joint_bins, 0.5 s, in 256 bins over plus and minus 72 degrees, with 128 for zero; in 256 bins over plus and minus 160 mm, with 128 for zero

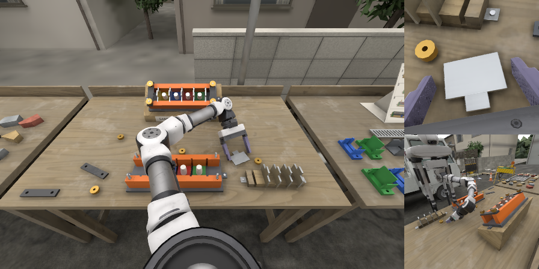R joints -30 83 95 76 48 100 107, 680 -161 22, -70 -31 -64, -41 91 1, 92. Torso joints 597. Base. Head 0 45. Camera 251 0 571, 71 0 -71, 0 -100 0

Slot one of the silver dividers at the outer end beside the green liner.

129 127 129 127 129 128 130 214 128 128 128 128 128 128
